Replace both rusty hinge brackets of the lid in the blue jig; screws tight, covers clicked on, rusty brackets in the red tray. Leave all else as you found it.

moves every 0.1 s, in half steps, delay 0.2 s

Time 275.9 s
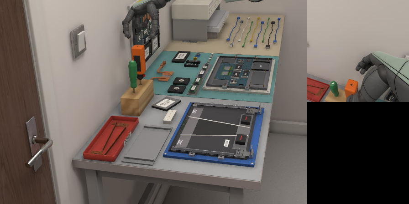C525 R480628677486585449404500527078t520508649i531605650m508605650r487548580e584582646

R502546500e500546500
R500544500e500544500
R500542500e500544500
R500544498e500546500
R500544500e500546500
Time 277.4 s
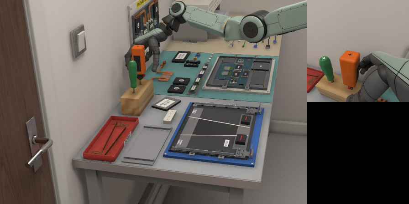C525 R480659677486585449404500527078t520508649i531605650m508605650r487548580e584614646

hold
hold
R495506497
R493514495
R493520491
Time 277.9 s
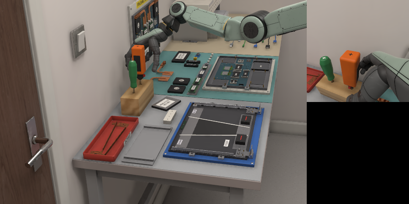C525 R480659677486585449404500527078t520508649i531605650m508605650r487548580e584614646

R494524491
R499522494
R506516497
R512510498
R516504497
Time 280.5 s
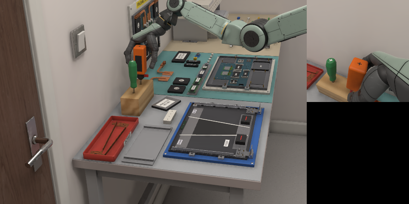C525 R480653673491594468404500527061t520517649i531596650m508597650r487548580e583621639

R496484488533498491500t500506499i500498500m500497499r500500497
R496484488531498491500t500501500i500499500m500499500r500501500
R496486490523498494500t500502500i500498500m500498500r500501500
R497492492515500496500t500498500i500501500m501500500r500500502
R500496498508500497500t500499500i500501500
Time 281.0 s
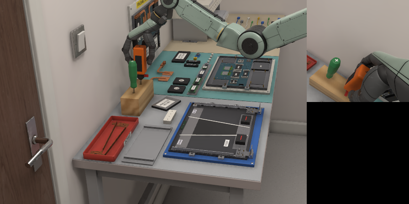C525 R479649671499600496403500525055t520519649i531593650m508593650r487549579e579624630

Ri500501500m500501500
R500500500
hold
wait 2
R498502500t500504500i500497500m500497500
R496502501t500505500i500495500m500495500
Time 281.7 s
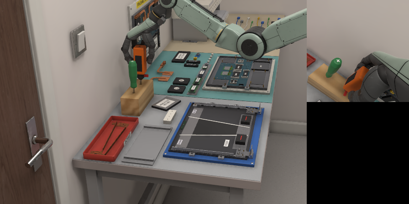C525 R479649671500600500403500525056t520518649i531594650m508594650r487548580e579624629

Ri500495500
Rt500504500i500495500m500495500
Rt500504500i500495500m500495500
Ri500495500m500495500
Rt500504500i500495500m500495500
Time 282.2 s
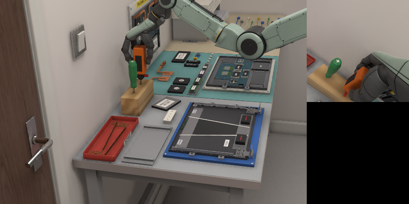C525 R478649671500600500403500525043t520524649i531587650m508587650r487548580e578624629

Rt500499500i500495500m500495500
Rt500501500i500499500m501500500
R500496500t501519496i499493498m500493497r500500498
R502486500502500500500t503537489i498485496m499486494r500500496e502488500
R500474500t505547482i497478493m499479491e502474498
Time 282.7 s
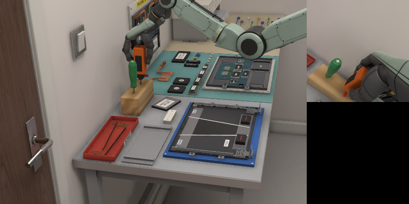C525 R478649671500600500403500525038t520526649i531583650m508583650r487548580e578623629

R500460498m499478491r500500496e500462500
R502452498t505545482i498475492m499476490r500500497e498458502
R502444500r500500497e498454502
R500446500r500500497e498452502
R500450500e498452502
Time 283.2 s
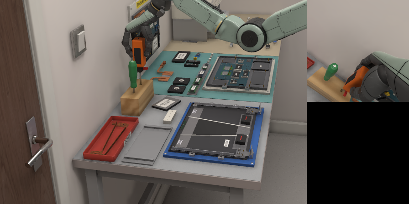C525 R479639671500600500403500525035t520529648i531583650m508583650r487549574e578614629

R500452500r500501497e498454502
R500456500e500458502
R502456500r500501497e500460502
R502460500e500460500
R500456500r500501498e500458500
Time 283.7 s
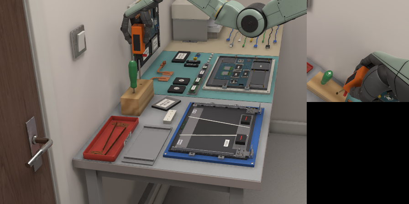C525 R479626672500600500403500525035t520528648i531583650m508583649r487550570e578602629

R500458498e500460500
R500458498e500460500
R502458500r500501499e500460502
R502460500e500460502
R502458500e500460500
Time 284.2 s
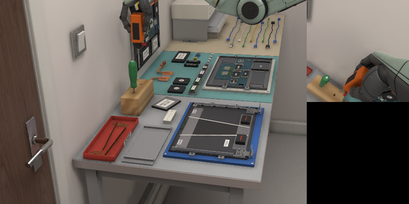C525 R478615672500600500403500525035t520528648i531583650m508583649r487551568e578591629

R500456498e500458500
R500454498e500456502
R500454500e500456502
R502456500e500458502
R502458500e500460502
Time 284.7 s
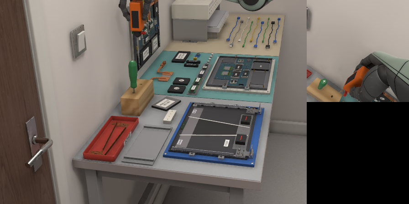C525 R478604672500600500403500525035t520528648i531583650m508583649r487551567e578579629

R502458500e500460502
R500460500e500460500
R500466498e502462500
R502474498e502470500
R502486500
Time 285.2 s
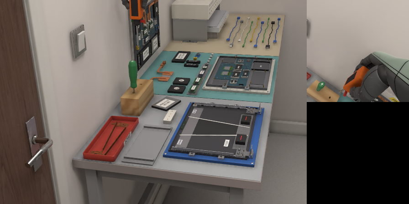C525 R478594672500600500403500525035t520528648i531583650m508583649r487551567e578569629

hold
hold
hold
hold
R502494498
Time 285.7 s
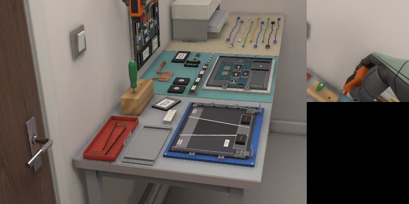C525 R478593672500600500403500525035t520528648i531583650m508583649r487551567e578567629

R504500497500498500500
R510508496
R517522493500496500500
R527536490500494500500
R538552486500492500500
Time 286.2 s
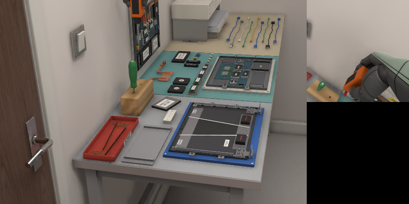C525 R480595671500600500403500523035t520528648i531583650m508583649r487551567e580570628

R550566482498490500500
R555576479498490500500
R557580479500490500500
R559580476500488500500
R563576476500486500500
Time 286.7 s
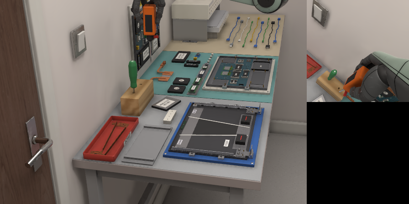C525 R493614666499600500401499515035t520528648i531583650m508583649r487551567e593587624

R573564472500486498500
R586544468500488498500
R594526465498488500500
R598516464498488500500
R600510464500488498500
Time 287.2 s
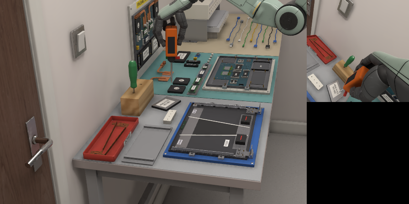C525 R514630658499600500400499502035t520528648i531583650m508583649r487551567e611603616

R600508464499488496500
R597510462497488496500
R597510462498488498500
R599510462498486498500
R600508464500486498500
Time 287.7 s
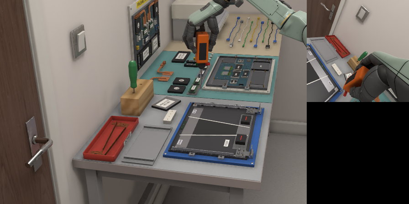C525 R541633648499600500400499491035t520528648i531583650m508583649r487551567e631613606

R598508464500488498500
R598510464498488498500
R590510466497488496500
R578510471499490496500
R561512478500492498500
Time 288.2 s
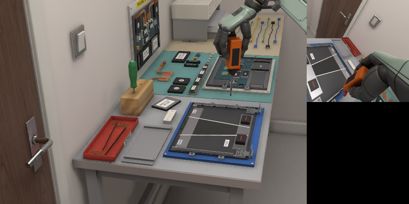C525 R568636638499600500402499479035t520528648i531583650m508583649r487551567e649618593

R542520485
R523522492498498498500
R510522496500498498500
R502516500
hold
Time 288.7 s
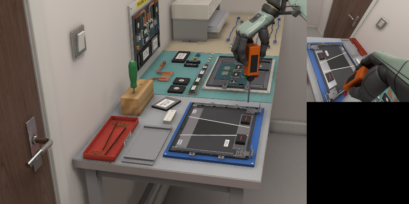C525 R578641634499600500403499475035t520528648i531583650m508583649r487551567e656618585

hold
hold
hold
R500504498500500498500
R500510498499500496500t506546482m499477491
R500510498
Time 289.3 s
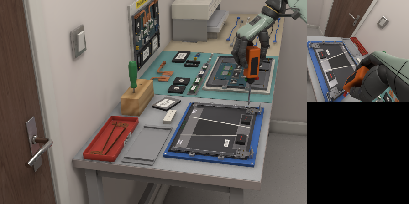C525 R578643634500600500403500475035t520528648i531583650m508583649r487551567e656618585

R500510500
R502510500
R502510500
R500510500
R500514500
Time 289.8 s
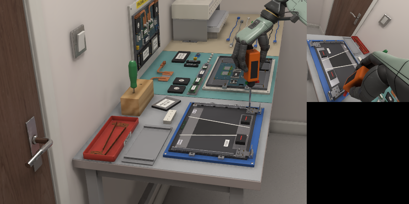C525 R578646634501600500403501475035t520528649i531583650m509583650r487551567e656618584

hold
hold
hold
hold
R502514498
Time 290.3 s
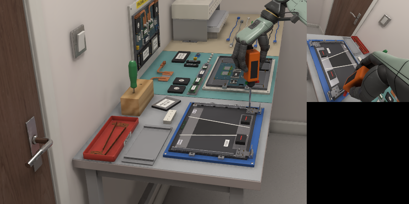C525 R578646634501600500403501475035t520528648i531582650m509583650r487551567e656618584

hold
hold
R500514500
hold
hold
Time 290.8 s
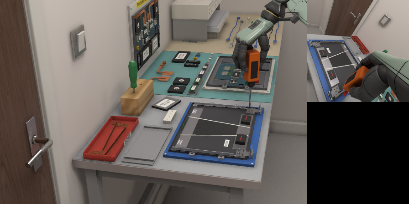C525 R578646634501600500403501475035t520528649i531582650m509583650r487551567e656618584

hold
hold
hold
hold
hold
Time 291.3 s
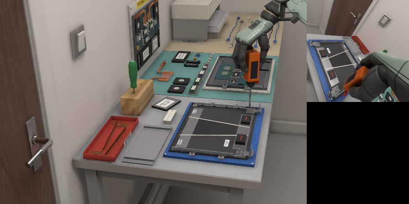C525 R578646634501600500403501475035t520528649i531582650m509583650r487551567e656618584

hold
hold
hold
hold
hold
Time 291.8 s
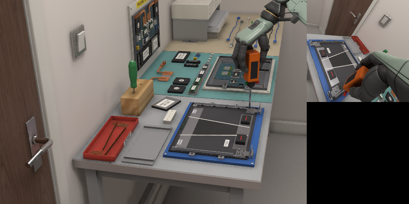C525 R578646634501600500403501475035t520528648i531582650m509583650r487551567e656618584

hold
Rt510546481
hold
hold
hold
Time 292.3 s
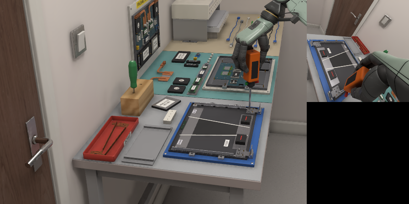C525 R578646634501600500403501474035t516529648i532581650m510584650r487551567e656618584

Rt514546482m497475490
hold
Rt516547481m497474490
hold
Rt517547481
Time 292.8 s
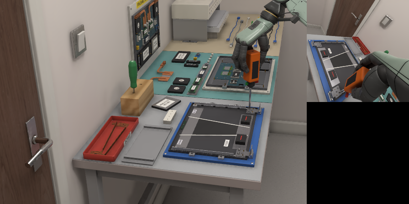C525 R578646634501600500404501473035t514528648i532580650m509584650r486552567e656618585

hold
hold
R500504502t518547480
R500498502
R500494502
R500490500
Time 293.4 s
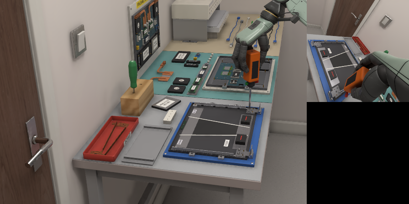C525 R578646634501600500404501473035t516528648i532580650m510584650r487551567e656618585

R500488500500504500500t518547480m497474489
hold
hold
Rt519548480i495477492
R502490500500498500500
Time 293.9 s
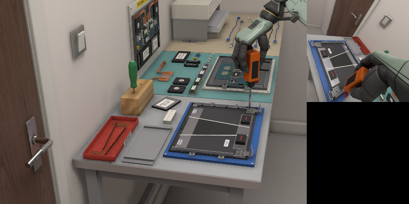C525 R578646634502600499404501473035t516528648i532580650m509584650r487551567e656618585

R502488500500492500500
R500488502500484500500
R500488500500478500500t507546481i498477492m499476490
R502488500500482500500
R502488500500488500500
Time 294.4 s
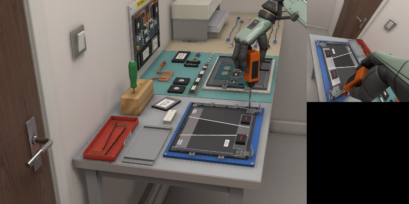C525 R578646634502600499409501459035t521527649i529582650m507582650r487551567e653618589

R504494499
R502500498500500500500
hold
hold
hold
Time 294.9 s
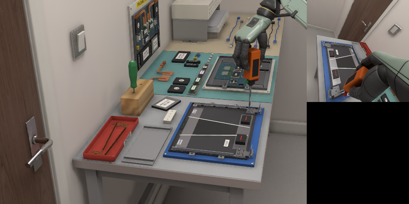C525 R578644634501600500411501454035t520527649i530582650m507582650r487551567e651618590

hold
R502492500500506500500
R500484498500514500500
R496486486500522500500
R494492475500526500500
R494496475500522500500
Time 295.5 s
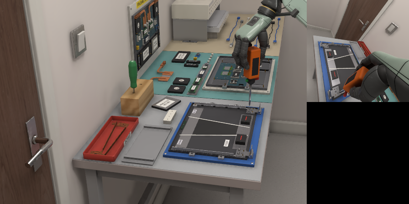C525 R577642633502600499407501463035t520527649i530582650m507582650r487551567e653618588

R495496483500516500500
R499498492t506547481
R500498498
hold
hold
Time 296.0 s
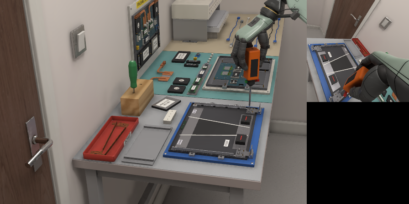C525 R577642629502600499403501475035t520527649i530582650m507582650r487551567e657618584

R500504498
R498510498
R498512498
R500512500
R500512500
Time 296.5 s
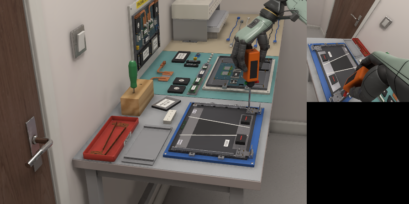C525 R576644629502600499403501475035t520527649i530582650m507582650r487551567e657618583

R500510500
R500512500
R500516500
hold
hold
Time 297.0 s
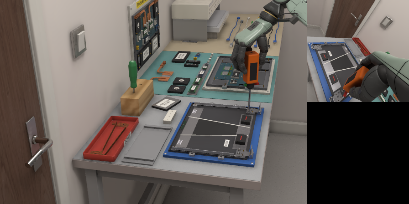C525 R576645629501600499403501475035t520528649i530582650m507582650r487551567e658618583

hold
hold
hold
hold
hold
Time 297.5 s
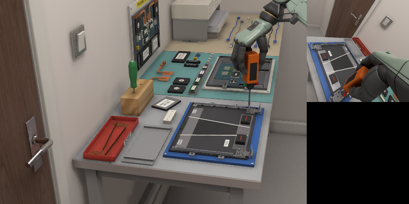C525 R576646629501600499403501475035t520528649i530582650m507582650r487551567e657618583

hold
hold
hold
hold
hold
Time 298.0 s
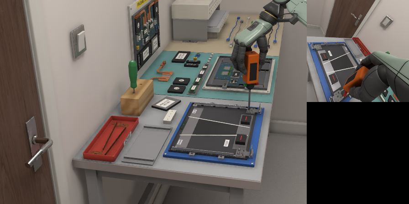C525 R576646629501600499403501475035t520528649i530582650m507582650r487551567e658618583

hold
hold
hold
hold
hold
